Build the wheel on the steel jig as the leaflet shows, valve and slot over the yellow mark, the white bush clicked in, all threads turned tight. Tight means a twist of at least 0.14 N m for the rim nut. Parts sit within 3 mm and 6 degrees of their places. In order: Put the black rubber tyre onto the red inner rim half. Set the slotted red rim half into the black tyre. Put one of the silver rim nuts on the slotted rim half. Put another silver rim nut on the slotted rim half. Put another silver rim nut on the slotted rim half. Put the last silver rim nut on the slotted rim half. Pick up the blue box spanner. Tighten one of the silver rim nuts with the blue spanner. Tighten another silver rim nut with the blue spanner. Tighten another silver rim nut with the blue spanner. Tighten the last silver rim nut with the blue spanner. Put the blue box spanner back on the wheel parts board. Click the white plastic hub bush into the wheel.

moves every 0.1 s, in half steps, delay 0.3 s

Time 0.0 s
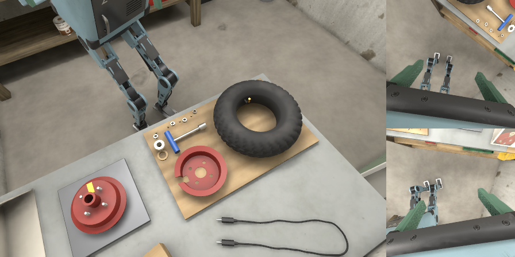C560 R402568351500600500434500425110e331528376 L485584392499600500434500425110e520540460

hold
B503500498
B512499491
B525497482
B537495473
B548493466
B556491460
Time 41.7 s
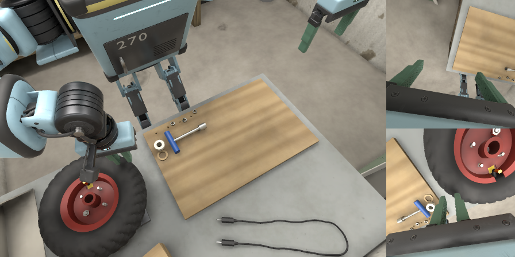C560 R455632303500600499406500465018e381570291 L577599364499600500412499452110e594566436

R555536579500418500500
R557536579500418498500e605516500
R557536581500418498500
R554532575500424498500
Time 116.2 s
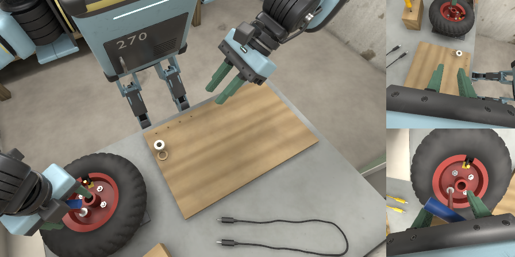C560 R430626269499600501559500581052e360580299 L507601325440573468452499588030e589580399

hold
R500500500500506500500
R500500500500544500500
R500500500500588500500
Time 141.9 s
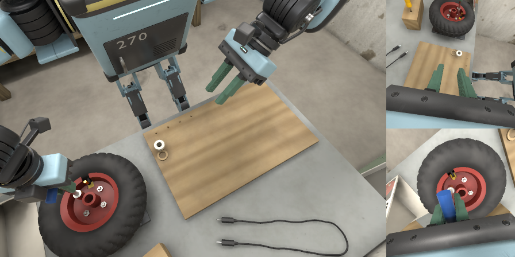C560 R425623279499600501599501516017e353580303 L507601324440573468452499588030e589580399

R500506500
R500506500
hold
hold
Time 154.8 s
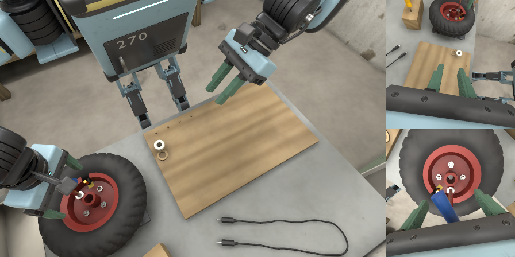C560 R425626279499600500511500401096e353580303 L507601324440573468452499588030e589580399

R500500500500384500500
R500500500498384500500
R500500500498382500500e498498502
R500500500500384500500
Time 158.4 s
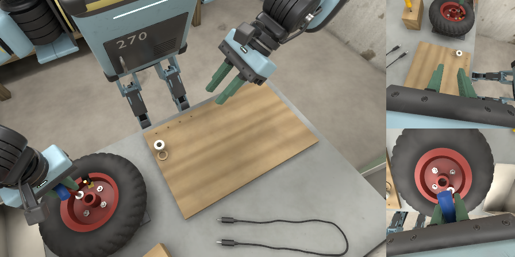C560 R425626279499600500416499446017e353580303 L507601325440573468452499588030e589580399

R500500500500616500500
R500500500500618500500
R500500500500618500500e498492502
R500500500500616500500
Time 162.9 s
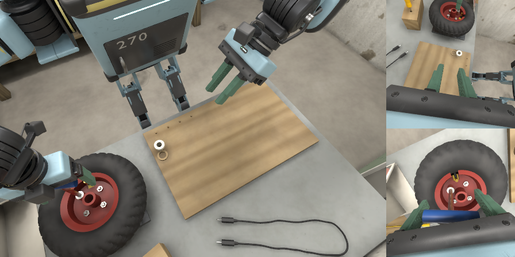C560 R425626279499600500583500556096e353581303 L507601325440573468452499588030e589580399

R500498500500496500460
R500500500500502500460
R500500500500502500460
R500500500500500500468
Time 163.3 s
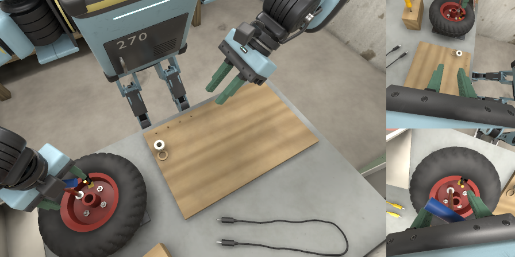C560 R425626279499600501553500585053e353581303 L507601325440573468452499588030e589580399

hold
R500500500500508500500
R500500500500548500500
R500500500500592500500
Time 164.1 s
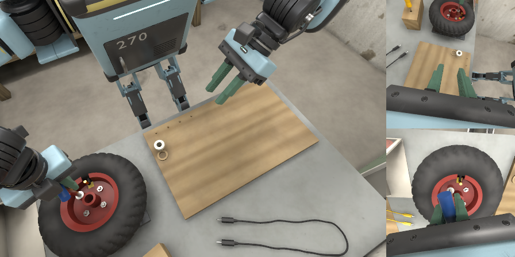C560 R425626279499600501585500553017e353581303 L507601324440573468452499588030e589580399

R498500500500618500500
R498500500502618500500
R498500500502616500500e500496500
R500500500502616502500
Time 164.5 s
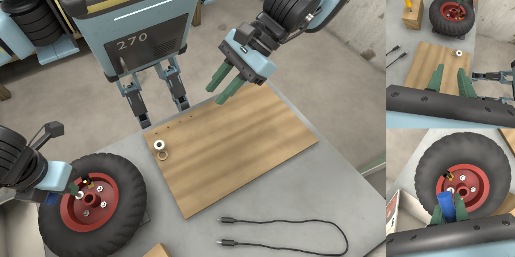C560 R425626279500600500595500470017e353581303 L507601324440573468452499588030e589580399

R500500500500616502500
R500500500500616500500e500496500
R498500500500616500500
R498500500500618500500
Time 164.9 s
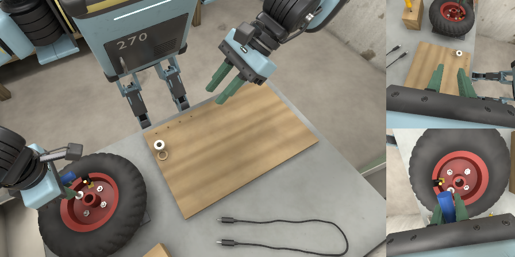C560 R425626279499600500539501408017e353580303 L507601325440573468452499588030e589580399

R500500500502618500500
R500500500502616500500e502496498
R500500500500616500500
R500500500500616500500
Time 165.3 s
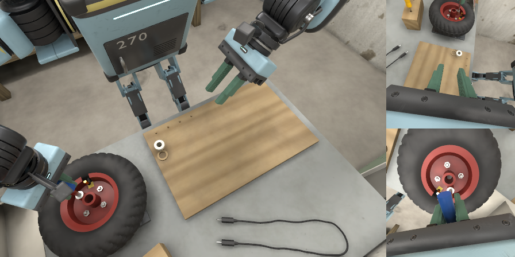C560 R425626279499600500455499411017e353580303 L507601324440573468452499588030e589580399

R500500500500616500500
R500500500500616500500e500496500
R500500500500618500500
R498500500500618500500
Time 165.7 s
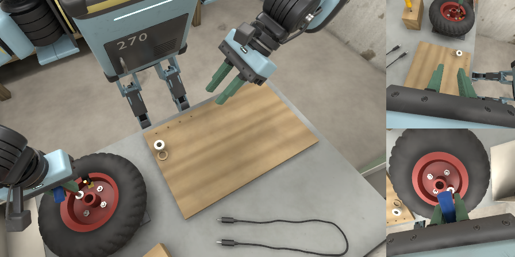C560 R425626279499600500403499476017e353580303 L507601325440573468452499588030e589581399

R498500500500616500500
R500500500500616500500e500494500
R500500500500616500500
R500500500500610500500
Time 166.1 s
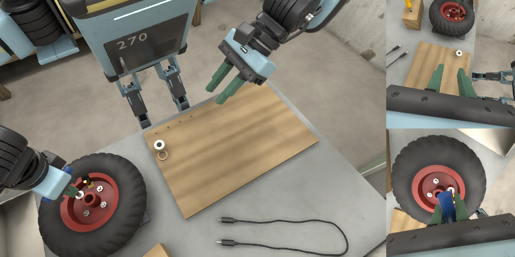C560 R425626279499600500419499558017e353580303 L507601324440573468452499588030e589580399

R500500500500570500500
R500500500500526500500
hold
hold
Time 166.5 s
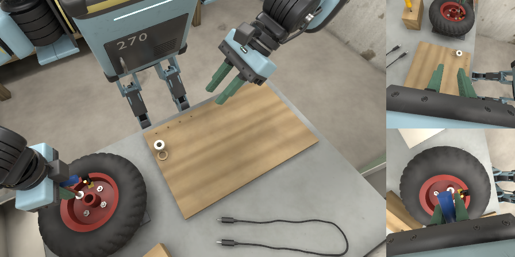C560 R425626279499600501485499599017e353579303 L507601324440573468452499588030e589581399

R500500500500500500540
R500500500500500500540
R500500500500500500540
R500500500500500500528
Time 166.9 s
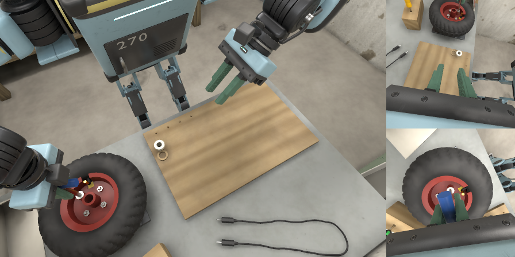C560 R425626279499600501490499600017e353579303 L507601324440573468452499588030e589581399

hold
hold
R500500500500492500533
R500500500500450500500
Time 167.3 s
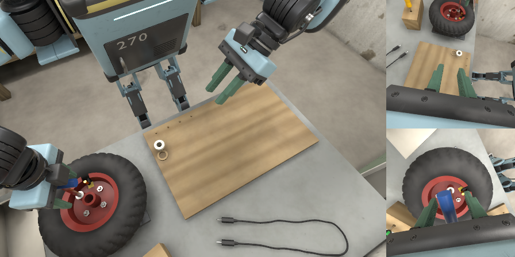C560 R425626279499600501490499600064e353579303 L507601324440573468452499588030e589581399

R500500500500408500500e500496500
R500500500500388500500
R500500500500382500500
R500502500500382500500
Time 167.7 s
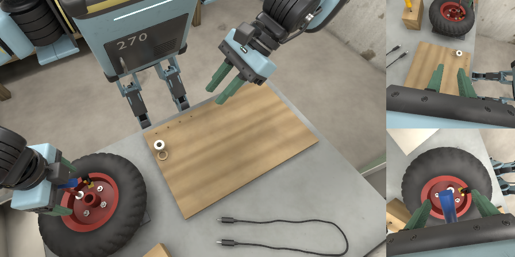C560 R425626279499600501466499594097e353579303 L507601324440573468452499588030e589580399

R500500500500382500500
R500500500500382500500e500496500
R500500500500382500500
R498500500498384500500
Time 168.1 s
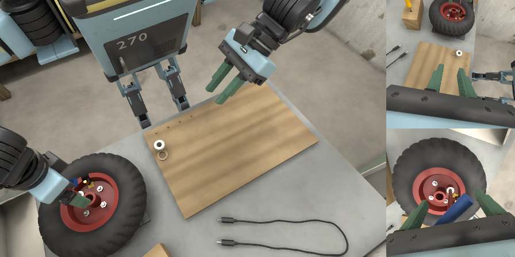C560 R425626279499600501407499536097e353580303 L507601324440573468452499588030e589580399

R498500500498382500500
R500500500500382500500e500498500
R502500500500390502460
R502500500500432500460
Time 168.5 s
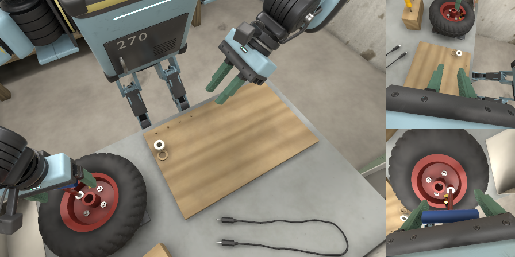C560 R425626279499600500413499451097e353580303 L507601324440573468452499588030e589580399

R500500500500476500460
R498500500500496500460
R500500500500500500460
R500500500500500500460
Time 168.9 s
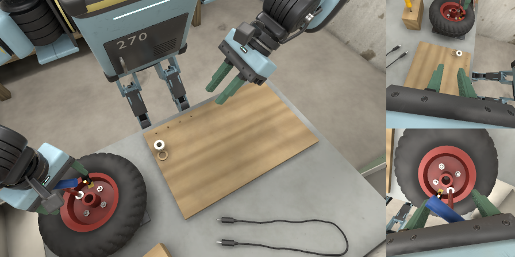C560 R425626279499600500459500409071e353580303 L507601324440573468452499588030e589580399

R500500500500500500465
hold
hold
hold
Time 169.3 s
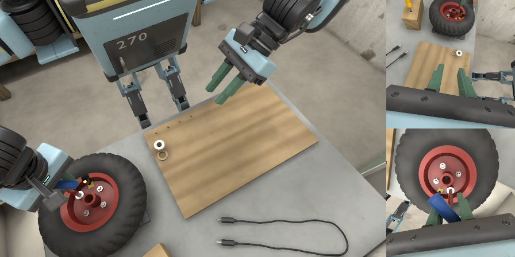C560 R425626279499600500459500409018e353580303 L507601325440573468452499588030e589580399

R500500500500504500500
R500500500500526500500
R500500500500550500500
R500500500500560500500
R500500500500562500500
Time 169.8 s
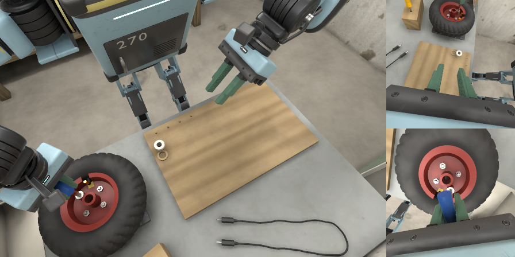C560 R425626279499600500456500410017e353580303 L507601324440573468452499588030e589580399

R500500500500568500500e500494500
R500500500500570500500
R500500500500564500500
R500500500500552500500
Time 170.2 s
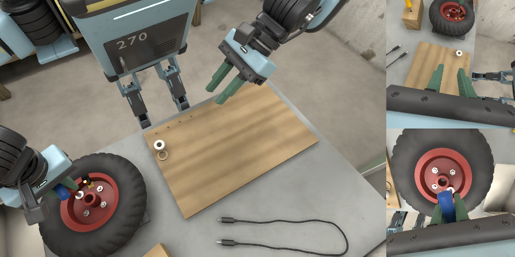C560 R425626279499600500422499438017e353580303 L507601325440573468452499588030e589580399

R500500500500532500500
hold
hold
R500500500500486500500
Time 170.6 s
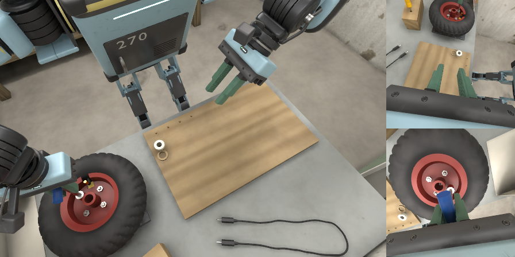C560 R425626279499600500404499474017e353580303 L507601324440573468452499588030e589580399

R500500500500470500500
R500500500500474500500
hold
R500496500
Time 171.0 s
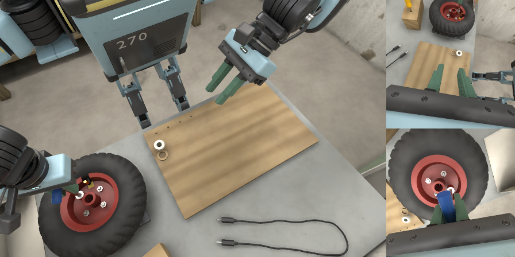C560 R425626279499600500405499469017e353580303 L507601324440573468452499588030e589580399

R500490500
R500476500
R500466500500496500500
R500462500500474500500
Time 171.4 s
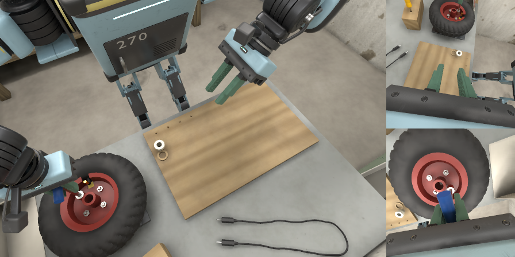C560 R425625279499600500408499461017e353580303 L507601324440573468452499588030e589580399

R500466500500450500500e502488498
R502476498500430500500e502488498
R506484497500416500500e509490495
R517492496500404500500
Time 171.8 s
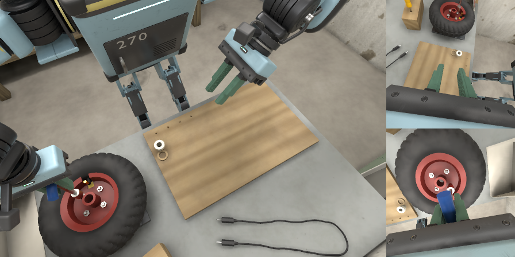C560 R425619279499600500414499449017e354578303 L507601324440573468452499588030e589580399

R527498493500396500500
R534500488498392500500
R538498486498392500500
R538500488500392500500e535498480
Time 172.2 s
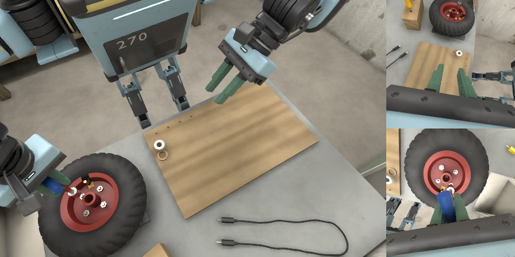C560 R427616278499600501462500408017e357577301 L507601325440573468452499588030e589580399

R536500488500392500500e534496482
R531498490498392500500e530496485
R525500493498392500500
R515506496498392500500
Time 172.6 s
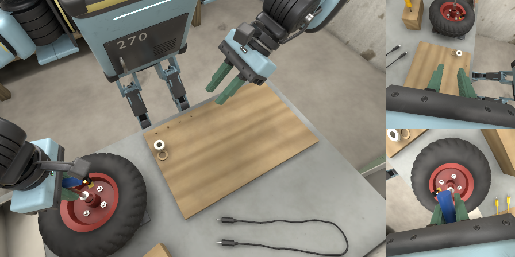C560 R435616276499600501540501408017e364577296 L507601324440574468452499588030e589580399

R504510497500394500500
R500516500500402500500
R500520500500414500500e496506502
R500522500500432500500e496504502
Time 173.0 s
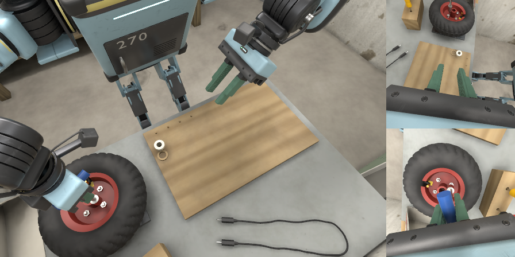C560 R440616274499600500593501464017e368578295 L507601324440573468452499588030e589580399

R500520500500450500500e496506502
R500514502500472500500
R500504500
hold
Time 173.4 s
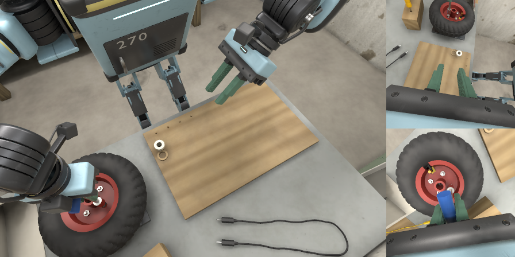C560 R440621274499600501598501521017e367580295 L507601324440573468452499588030e589580399

hold
R500500500498500498500
R500502500
R500504500500502498500
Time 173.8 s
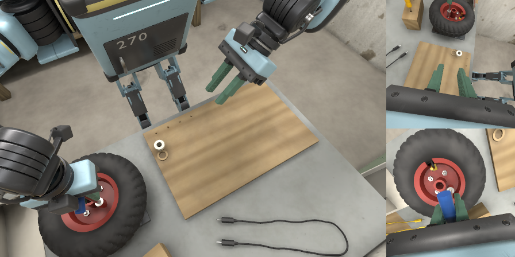C560 R440622274499600501596501529017e367580295 L507601324440573468452499588030e589580399

R500504500
R500504500
R500504500
R500506500
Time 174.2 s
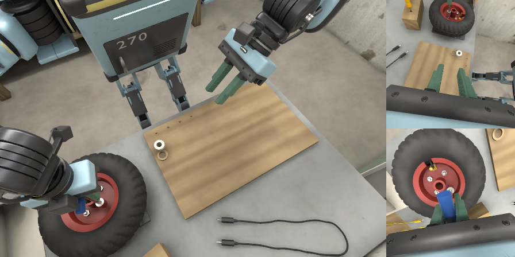C560 R440623274501600500596499528017e366581295 L507601324440573468452499588030e589580399

R500506500
R500506500
R500506500
hold
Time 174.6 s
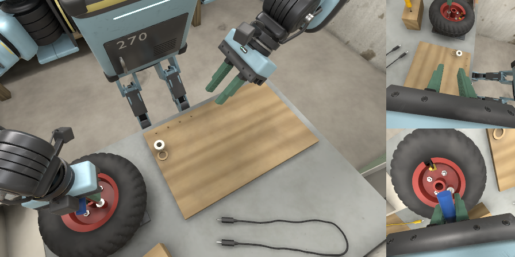C560 R439624274500600500596500528017e366581295 L507601324440573468452499588030e589580399

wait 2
R502502500
R502504500500508500500
R500504500500548500500
R500502500500592500500
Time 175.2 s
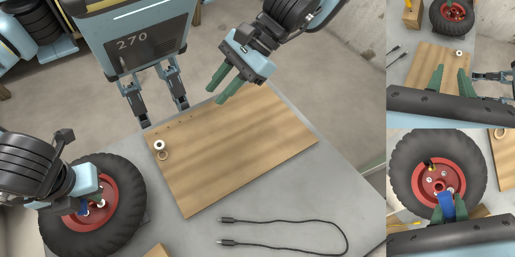C560 R439625274500600500596500528017e366582295 L507601324440573468452499588030e589580399

R500500500500614500500e500496500
R502500500500618500500
R500500500500620500500
R500500500500618500500e502496498
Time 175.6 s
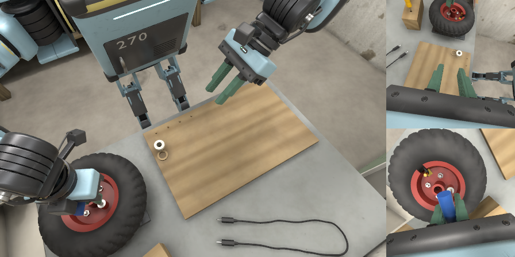C560 R440626274500600499599500483017e366582295 L507601325440573468452499588030e589580399

R500500500500620498500
R500500500502620498500
R500500500502620500500
R500500500502620500500e504494498
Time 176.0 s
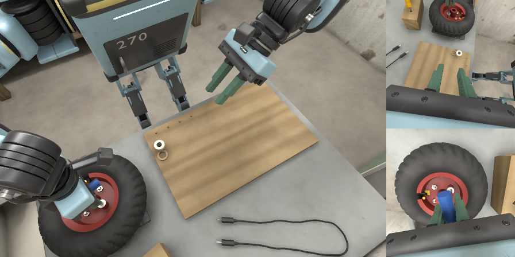C560 R440626274499600498550499414017e367581295 L507601324440573468452499588030e589581399

R500500500500620500500
R498500500500618500500
R498500500502618500500
R498500500502620500500e500496500
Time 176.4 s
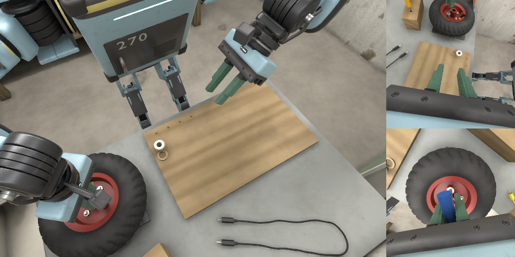C560 R440626274498600499464499407017e367581295 L507601324440573468452499588030e589580399

R500500502500620500500
R500500502500620500500
R500500502502620500500e500498500
R500500502502620500500
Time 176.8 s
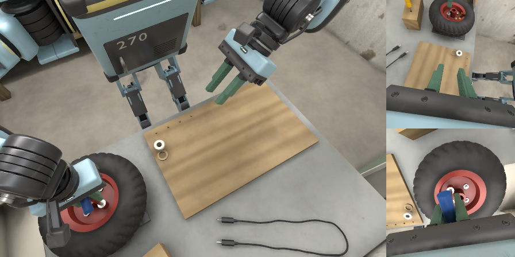C560 R440626274498600501405498468017e367581295 L507601324440573468452499588030e589580399

R500500502502620500500
R500500502502618500500e496498502
R500500500500618500500
R500500500500612500500
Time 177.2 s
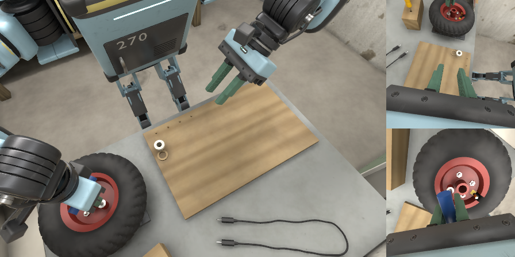C560 R440626274498600501415498553017e367581295 L507601324440573468452499588030e589580399

R500500500500570500500
R500500500500526500500
hold
hold
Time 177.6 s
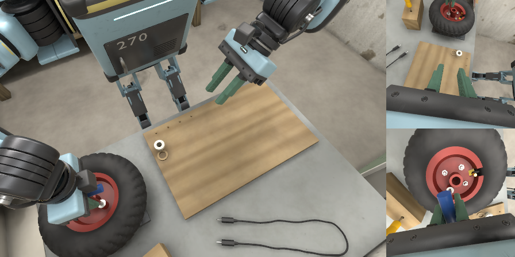C560 R440626274500600502481498598017e367581295 L507601325440573468452499588030e589581399

R500500500500500500540
R498500500500500500540
R498500500500500500540
R500500500500500500533
